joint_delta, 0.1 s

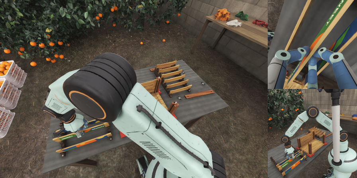R joints -49 39 93 -4 48 51, 316 410 93, -9 -2 -100, 100 1 -9, 3, tips 0 -13 146, 4 5 146, -7 5 145. Torso joints 277. Base. Head -18 52. Camera 44 186 721, 59 -20 -79, -32 -95 0

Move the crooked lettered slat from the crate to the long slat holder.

R501511502499485499497t500513493i487490490m513492491 B500500500 E500500
